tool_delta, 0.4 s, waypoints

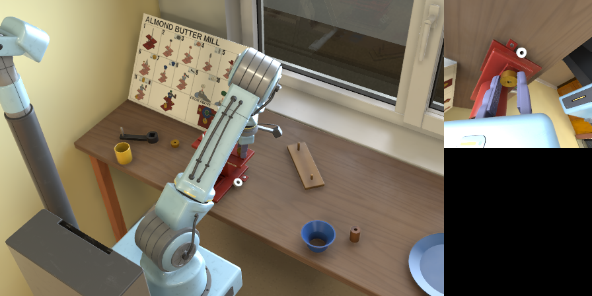R -22 1171 1221, -12 99 -3, 20 0 -98, 28. Camera 1295, -5 68 73, 100 7 0

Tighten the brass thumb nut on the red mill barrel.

R489495501513500606472
